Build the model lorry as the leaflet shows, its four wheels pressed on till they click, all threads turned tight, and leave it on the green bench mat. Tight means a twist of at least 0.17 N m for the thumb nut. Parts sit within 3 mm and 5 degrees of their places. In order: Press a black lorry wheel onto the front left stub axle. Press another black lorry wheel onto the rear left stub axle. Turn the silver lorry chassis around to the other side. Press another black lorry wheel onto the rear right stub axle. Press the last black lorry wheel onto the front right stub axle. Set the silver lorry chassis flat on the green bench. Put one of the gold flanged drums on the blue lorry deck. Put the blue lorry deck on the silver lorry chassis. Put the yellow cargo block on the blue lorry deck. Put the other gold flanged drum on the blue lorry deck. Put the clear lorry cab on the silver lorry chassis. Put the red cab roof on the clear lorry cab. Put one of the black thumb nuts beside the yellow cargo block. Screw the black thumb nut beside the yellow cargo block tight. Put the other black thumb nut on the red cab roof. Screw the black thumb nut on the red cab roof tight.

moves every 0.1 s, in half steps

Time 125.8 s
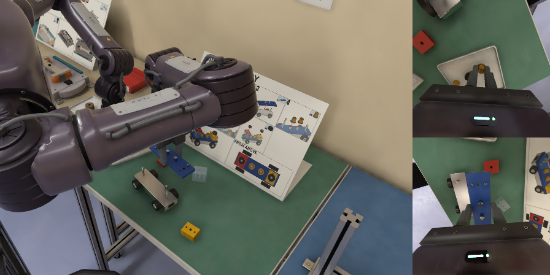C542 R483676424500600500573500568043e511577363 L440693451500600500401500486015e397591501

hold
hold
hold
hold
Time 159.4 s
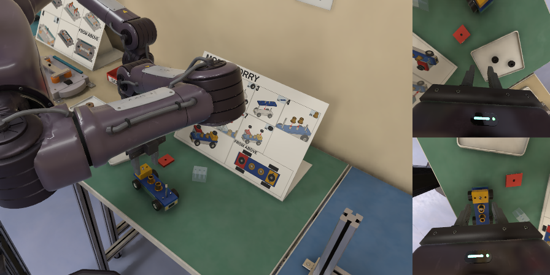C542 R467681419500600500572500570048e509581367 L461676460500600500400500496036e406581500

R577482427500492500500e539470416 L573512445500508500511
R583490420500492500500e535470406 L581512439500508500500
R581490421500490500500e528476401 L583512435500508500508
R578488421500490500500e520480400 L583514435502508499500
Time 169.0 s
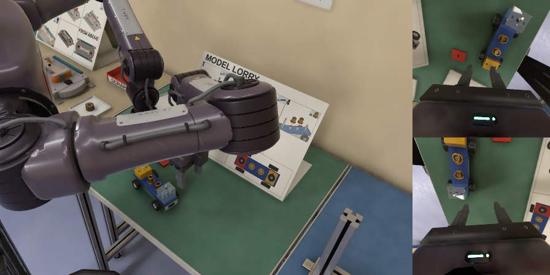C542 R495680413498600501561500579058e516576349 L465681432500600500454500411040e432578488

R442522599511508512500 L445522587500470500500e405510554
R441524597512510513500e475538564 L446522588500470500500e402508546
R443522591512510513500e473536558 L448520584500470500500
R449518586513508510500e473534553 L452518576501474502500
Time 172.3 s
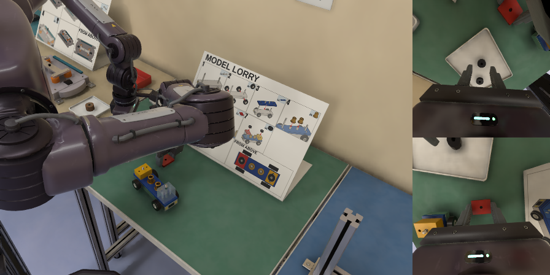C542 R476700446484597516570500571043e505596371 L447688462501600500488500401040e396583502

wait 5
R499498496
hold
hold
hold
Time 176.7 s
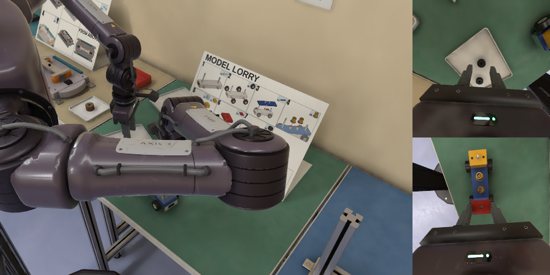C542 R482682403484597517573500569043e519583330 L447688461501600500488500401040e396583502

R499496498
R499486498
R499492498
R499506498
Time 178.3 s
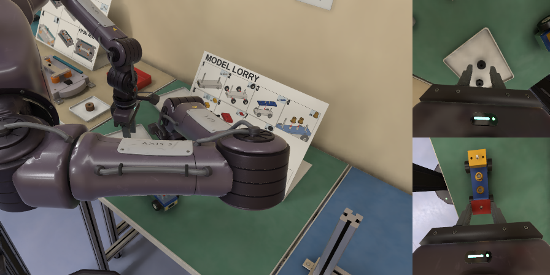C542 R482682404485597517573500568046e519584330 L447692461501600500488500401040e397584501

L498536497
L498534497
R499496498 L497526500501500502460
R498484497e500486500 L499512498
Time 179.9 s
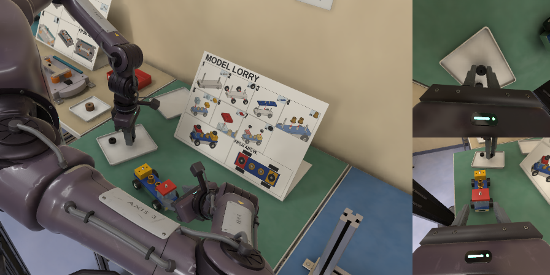C542 R488683397442555561572500569056e511595295 L447695461500600500488500401023e398586501

R507512490521500522500e496524501
R502506493512502513500
hold
hold
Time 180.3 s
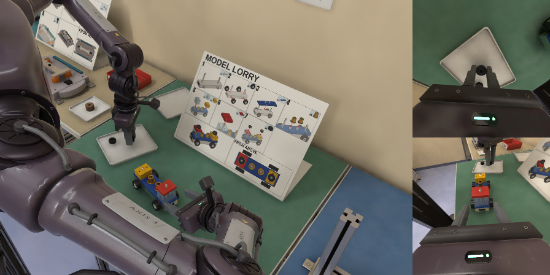C542 R489684396439545565573500568056e510599295 L447695461500600500488500401023e398587501

hold
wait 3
R498500501
hold
hold
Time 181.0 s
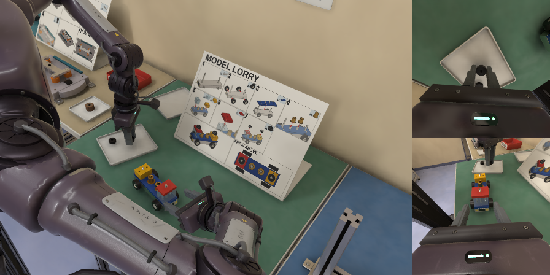C542 R489684396439545565573500568056e510599295 L447695461500600500488500401023e398587501

hold
R490504507
R480510517502500499500
R475514524
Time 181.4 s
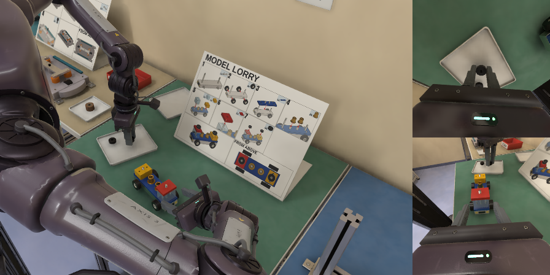C542 R487685398439545565573500568056e511600297 L447695461500600500488500401023e398587501

R475516524
R477514522
R480512517
R489506508
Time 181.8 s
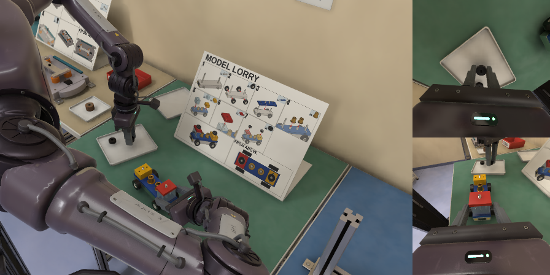C542 R482689404439545565573500568056e511604301 L447695461500600500488500401023e398587501

hold
hold
R499500498500500500460
R499500498500500500460
R499498498500500500460
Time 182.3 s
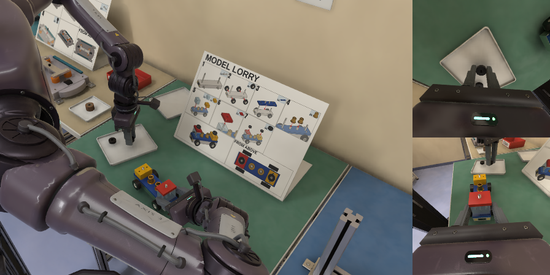C542 R482689404439545565573500568042e511604301 L447695461500600500488500401023e398587501

R499498498500500500460
R497498500500500500490
R497498500500500500490
R499498498500500500490
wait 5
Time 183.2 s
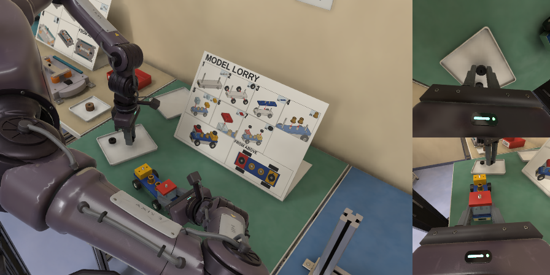C542 R482689404439545565573500568039e511604301 L447695461500600500488500401023e398587501

L506490481e523492498
L516480461500498500500
L524470439500496500500
L529462423500494500500
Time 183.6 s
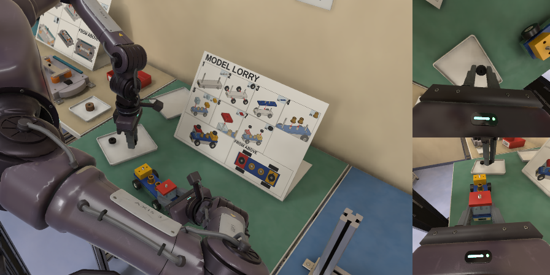C542 R482689404439545565573500568039e511604301 L451690451500600500490500400023e406585500

L533458415500494500500
L535458411500494500500e595488466
L535466411500494500500e596488455
L535476416500496500500
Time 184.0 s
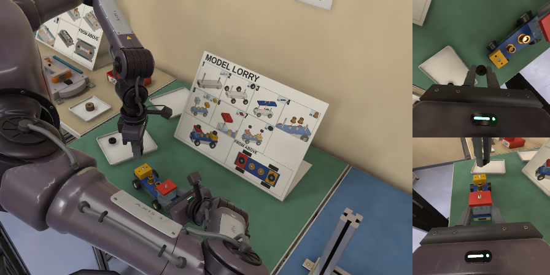C542 R482689403439545565573500568039e511604301 L459682432500600500495500400023e426583493

L525488434500496500500
L515496456
L506498478
hold
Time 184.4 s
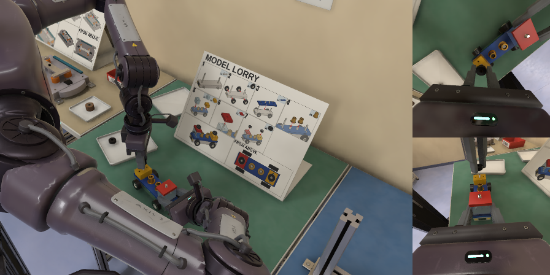C542 R482689403439545565573500568039e511604301 L463681423500600500496500400023e436585486

L498500501499500498500
hold
hold
hold
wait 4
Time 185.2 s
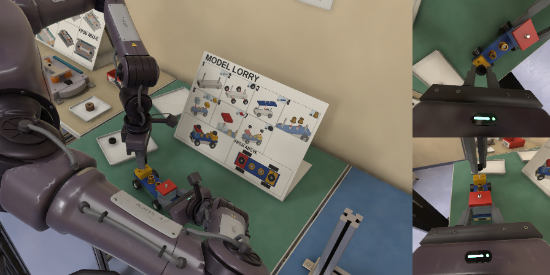C542 R482689403439545565573500568039e511604301 L463681424500600500496500400023e436585486

L497500502
hold
hold
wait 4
L496506498
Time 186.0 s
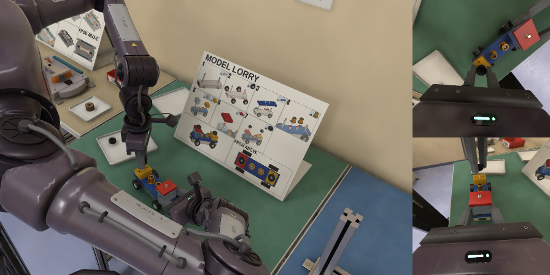C542 R482689403439545565573500568039e511604301 L463681424500600500496500400023e435585486

L498512497
L499512498
L499508498
L497506500
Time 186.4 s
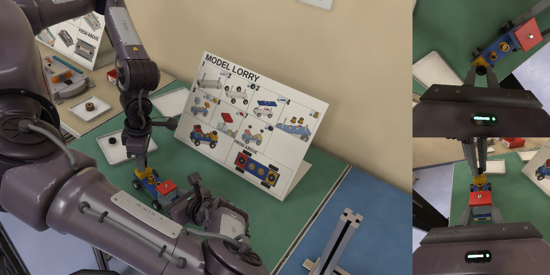C542 R482689403439545565573500568039e511604301 L463684423500600500496500400023e436586486

L498506501
L498506501
L497504500500508500500
L497502500500546500500
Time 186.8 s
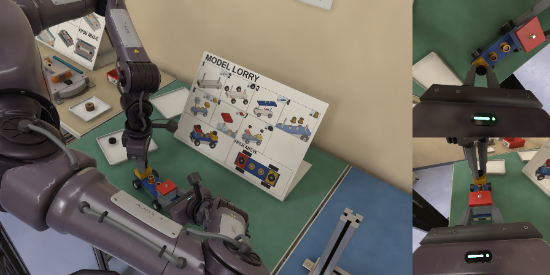C542 R482689403439545565573500568039e511604301 L463685424500600500495500400023e436587485

L497500500500588500500e508478494
L497500500500608500500
L497500500500612500500
L497500500500610500500e512476489
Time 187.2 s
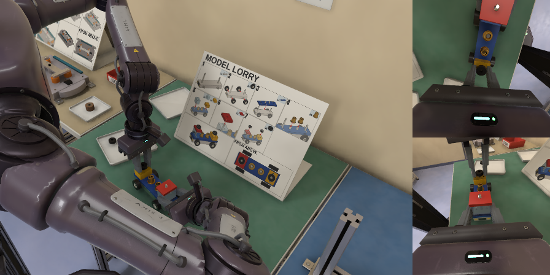C542 R482689403439545565573500568039e511604301 L463685424500600500427500432023e438583484

L497500500500610500500
L497500500500610500500
L497500500501610502500e514472485
L497500500501610502500
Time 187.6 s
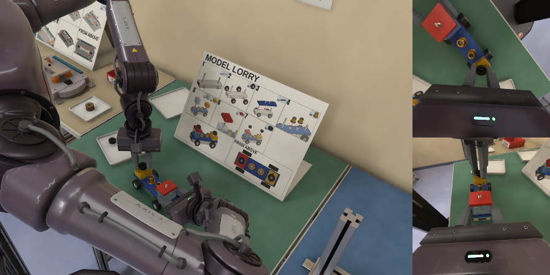C542 R482689403439545565573500568039e511604301 L463685423500600500400500510023e440577482

L497500500500612500500
L497500500500612500500e511472484
L497500500501610502500
L497500500501610502500
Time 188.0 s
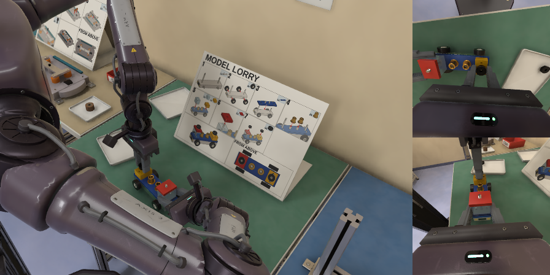C542 R482689403439545565573500568039e511604301 L463685423500600500442500582023e442570478

L497500500500610500500e502494496
L497500500500610500500
L497500500500610500500e502502499
L497500500500610500500
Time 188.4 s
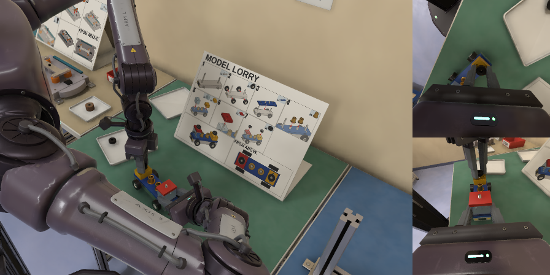C542 R482689403439545565573500568039e511604301 L463685423500600500523500597023e443569477

L497500500500612500500e500506503
L497500500500612500500
L497500500500610500500e498502504
L498498501500610500500e498504501
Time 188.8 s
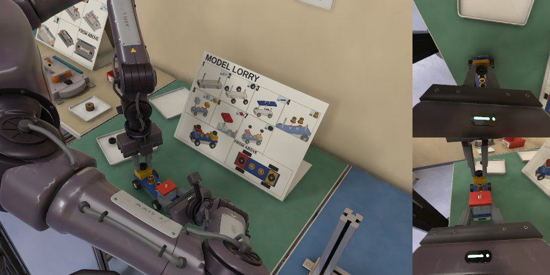C542 R482689403439545565573500568039e511604301 L463685423500600500583500555023e443569477

L498498501500610500500e498504504
L497500500500610500500e500502503
L497498500500612500500
L497498500500612500500
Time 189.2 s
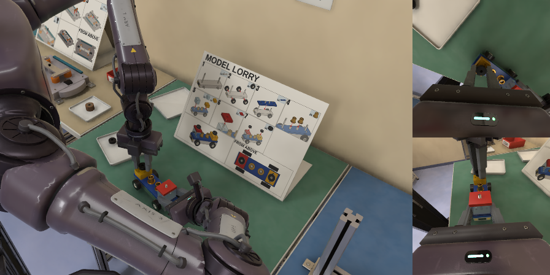C542 R482689403439545565573500568039e511604301 L463685423500600500593500464023e443568477

L497498500500602500500
L497498500500562500500
L497498500500522500500
hold
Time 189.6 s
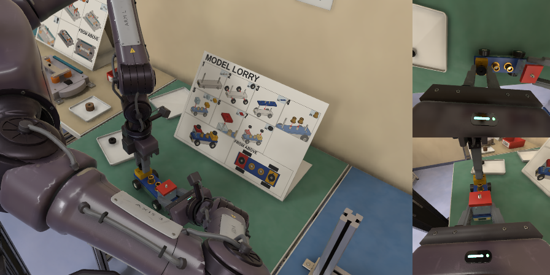C542 R482689403439545565573500568039e511604301 L463685423500600500565500424023e444565474

hold
L498498501500500500510
L498498501500502500500
hold
L497498500500498500500
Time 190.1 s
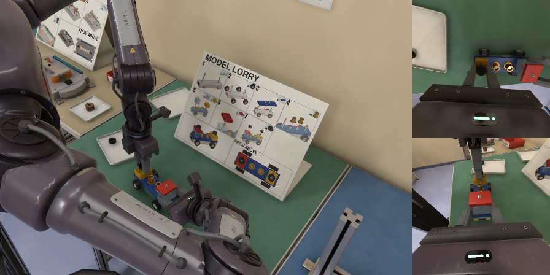C542 R482689403439545565573500568039e511604301 L463685423500600500564500423030e444565474

hold
L496500501500492500500
L496500501500452500500
L497500500500408500500
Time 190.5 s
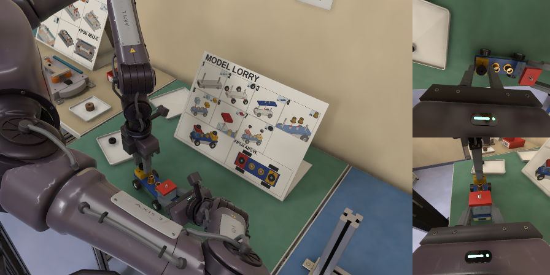C542 R482689403439545565573500568039e511604301 L463685423500600500576500435033e444566475

L498500501500390500500
L498500501500386500500e492526516
L497498500500386500500
L497498500502386499500
